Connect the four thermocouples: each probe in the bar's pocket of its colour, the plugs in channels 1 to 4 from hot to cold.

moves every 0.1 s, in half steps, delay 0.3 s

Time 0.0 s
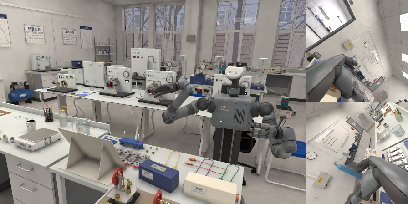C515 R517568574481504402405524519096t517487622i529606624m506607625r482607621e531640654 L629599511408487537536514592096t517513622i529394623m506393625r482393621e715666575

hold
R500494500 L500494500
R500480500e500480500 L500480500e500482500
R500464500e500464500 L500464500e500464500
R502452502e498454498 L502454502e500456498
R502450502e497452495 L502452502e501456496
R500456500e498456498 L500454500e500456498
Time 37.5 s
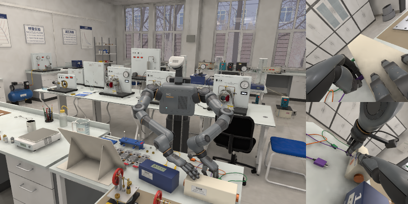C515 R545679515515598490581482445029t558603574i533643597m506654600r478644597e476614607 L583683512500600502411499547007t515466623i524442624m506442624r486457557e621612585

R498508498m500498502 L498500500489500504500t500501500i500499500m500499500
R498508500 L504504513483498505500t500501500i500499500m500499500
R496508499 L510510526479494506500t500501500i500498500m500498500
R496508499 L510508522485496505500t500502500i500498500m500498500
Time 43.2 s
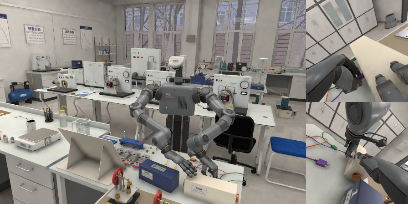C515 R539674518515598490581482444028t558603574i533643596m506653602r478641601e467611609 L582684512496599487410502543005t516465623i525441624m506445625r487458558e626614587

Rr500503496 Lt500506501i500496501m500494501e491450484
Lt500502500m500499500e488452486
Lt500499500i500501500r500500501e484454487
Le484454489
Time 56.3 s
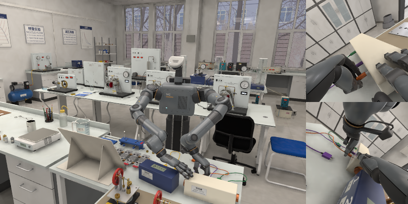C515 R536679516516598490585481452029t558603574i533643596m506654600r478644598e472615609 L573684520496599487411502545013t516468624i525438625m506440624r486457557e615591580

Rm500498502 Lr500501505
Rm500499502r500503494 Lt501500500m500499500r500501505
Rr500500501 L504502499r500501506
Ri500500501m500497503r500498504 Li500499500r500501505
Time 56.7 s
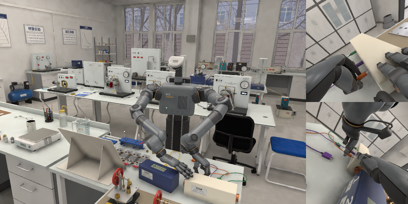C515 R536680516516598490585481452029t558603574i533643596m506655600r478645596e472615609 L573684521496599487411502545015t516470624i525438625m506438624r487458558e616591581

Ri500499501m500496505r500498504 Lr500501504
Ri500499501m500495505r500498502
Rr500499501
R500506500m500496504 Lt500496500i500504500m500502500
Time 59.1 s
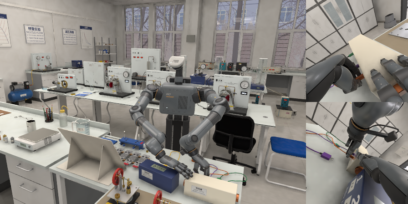C515 R537679516520597488584476451025t558603574i533639601m506650604r479640601e470617610 L572684517496599487410502543005t515465623i524442625m506445624r487459559e612594580

R498502498i501508493m500496504r499508493 L493502493
R500506498i501510491m500499502r499511489 L495502493
Ri501509492m500501500
Ri501506494m500502498r499505495 L496502497500500500500
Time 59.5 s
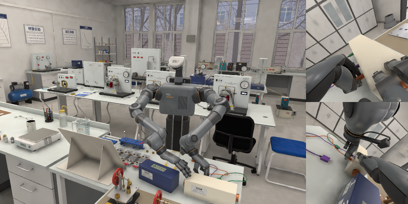C515 R536675516517598490585481451016t558603574i532633606m506638615r479636606e470613609 L572684517496599487410502543005t515465623i524442625m506446625r487458557e612593580

Rm500503497
Rm500504496
Rm500503497
Rm500503497 L500500500500500500500 B500500500
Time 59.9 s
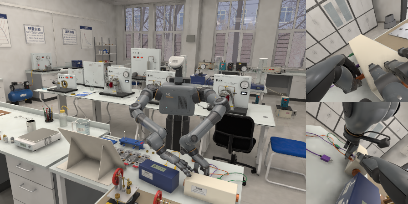C515 R536675516516598491585481451023t558603574i533642597m506641613r478644597e470613609 L572684517497599487409503542005t515465623i524442625m506446625r487458557e612593580

Rm500503497
Rm500507493
Rm500507493
Rm500506494 L500500500500500500500
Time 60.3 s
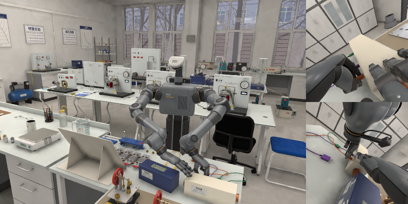C515 R536676516515598491585482451025t558603574i533643596m506645609r478644597e471613609 L572684517497599487409503542005t515465623i524442625m506446625r487458557e613593580

hold
hold
hold
hold
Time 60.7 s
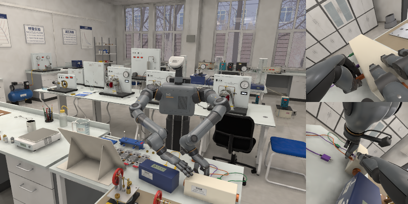C515 R536676516515598491585482451028t558603574i533643596m506653602r478644597e471613609 L572684517496599486409503542005t515465623i524442625m506446625r487458557e612593580

R479492513 Lt505468485i498519492m500515491r500499500
R457486527 Lt503483494i500507497m500503496r500501503
R434480537 Lt502504500i501491500m500488500r500502508
R423476545 Lt501514500i501487499m500484500r500501507
R420476547e422480547 Lt501516500i501485499m500482500r500500506
R425476543 L502496500m500489500r500500503
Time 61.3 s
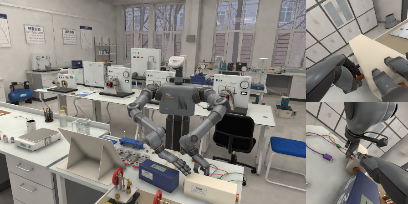C515 R531674519515598491585482451028t558603574i533643596m506653601r478644597e464612611 L572684517496599486409502542005t516465623i524442625m506445624r487458558e612593580

R436480537 L502480502500504500500t500504500i500496500
R452486528 L505462505500506502500m500497501
R475492514 L525450521495506505500m500500501
L546446537491506506500m500501500
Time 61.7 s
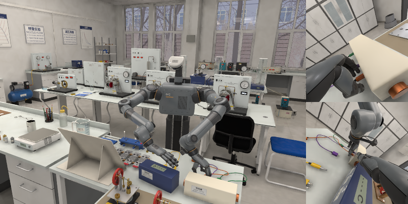C515 R514669528515598491585482451028t558603574i533643596m506653601r478644597e448609621 L572683517497599487409503542035t517479623i526427624m506429624r487459566e613592580

L567462547486508510500m500502500
L578484551484508511500
L580504553482508511500
L576518552481510513500
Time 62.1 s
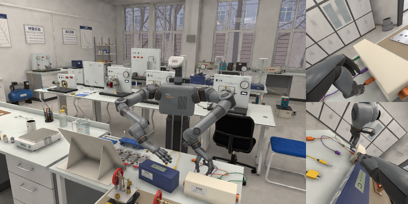C515 R508667532516598491585482451028t558603574i533643596m506653601r478644597e443608625 L579672522492598481412502547036t517480623i526427624m506426625r487460566e629581585

L570530549484510511500
L567538547486508510500
R498500502 L556536537488508510500
R500500500 L544528528490506508500
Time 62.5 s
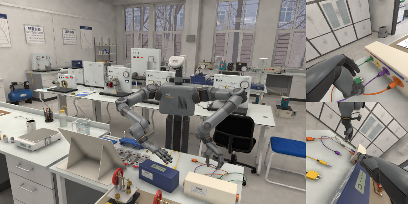C515 R508667532515598491585482451028t558603574i533643596m506653601r478644597e443608625 L594673532482594470415501552036t517480623i526427624m506428625r487460566e645578595

R500500500 L523514516
L509504506
hold
L500500500500500500500
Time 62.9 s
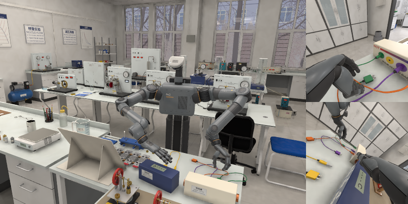C515 R508667532515598491585482451028t558603574i533643596m506653601r478644597e443608625 L607680540473588462418500557036t517480623i526427624m506428625r487460566e656580606

L500500500
hold
hold
hold
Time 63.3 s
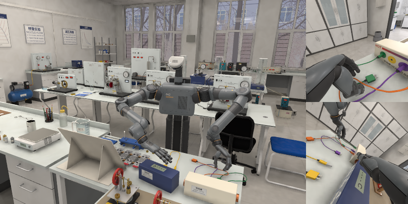C515 R508667532515598491585482451028t558603574i533643596m506653601r478644597e443608625 L607680541473588462418500558036t517480623i526427624m506428625r487460566e657579606

L498500500
hold
R500498502 L498498500
hold
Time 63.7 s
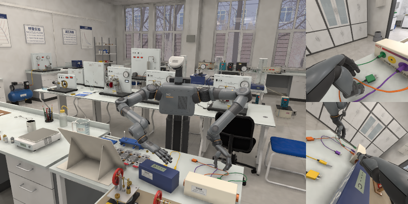C515 R508667532515598491585482451028t558603574i533643596m506653601r478644597e443608625 L607680541473588462418500558036t517480623i526427624m506428625r487460566e656580606

hold
hold
L496502489509502494500
L492504478517502487500
L485506469521502484500
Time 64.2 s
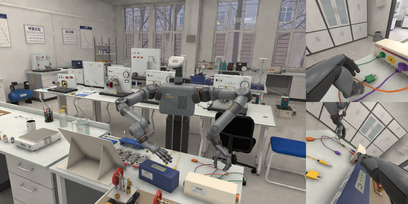C515 R508667532515598491585482451028t558603574i533643596m506653601r478644597e442608626 L607680541473588462418500557036t517480623i526427624m506428625r487460566e656580606

L484506465526504480500
L485506461528504479500
L484510465528504481500
R502500500 L487526471523504486500
